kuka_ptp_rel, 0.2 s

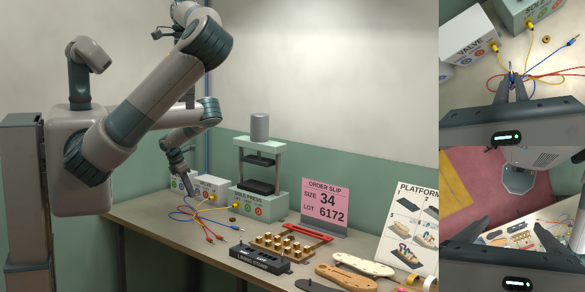R joints 137 24 -83 109 -40 99 -88, 357 -56 602, 0 0 -100, 0 100 0, 128. L joints 95 2 120 114 -59 -70 61, 495 570 95, 38 5 -93, 14 -99 0, 14. Torso joints 751. Base. Camera 82 -1548 832, 24 94 -23, 97 -25 0

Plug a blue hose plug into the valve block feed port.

L: PTP_REL {A1 -0.57, A2 3.09, A3 0.08, A4 -3.56, A5 0.14, A6 3.52, A7 7.13}
L: GRIP(0.0)
